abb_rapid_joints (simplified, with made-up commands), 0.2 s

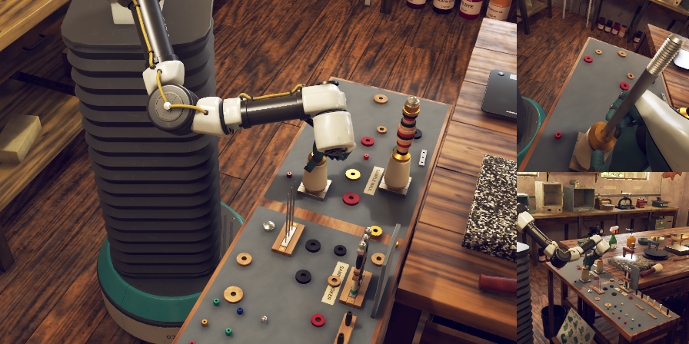R joints 14 46 87 86 -95 -47, 394 -374 952, -27 17 -95, 54 84 0, 28, tips 16 17 107, 16 76 108, 6 44 65, -10 41 58, -22 42 52. Torso joints 451. Base. Camera 242 -1447 1895, 1 74 -67, 100 -1 1
MoveAbsJ [14.2,46.2,87.4,86.2,-94.6,-46.9], v10, fine, tool0;
g_MoveTo 28.3;
Set_thumb [16.4,16.8,106.9];
Set_index [16.0,76.2,108.0];
Set_middle [6.5,44.0,65.2];
Set_ring [-9.8,41.3,57.8];
Set_little [-21.8,41.8,52.3];
Set_torso [450.7];
Set_base [0.0,0.0,0.0];

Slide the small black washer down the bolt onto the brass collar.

MoveAbsJ [16.9,45.0,84.7,84.8,-96.4,-47.8], v60, fine, tool0;
g_MoveTo 27.6;
Set_thumb [16.3,17.4,106.9];
Set_index [15.7,77.1,108.0];
Set_middle [6.5,43.5,72.6];
Set_ring [-9.9,40.2,62.4];
Set_little [-21.2,40.1,56.4];
Set_base [0.0,0.1,0.0];
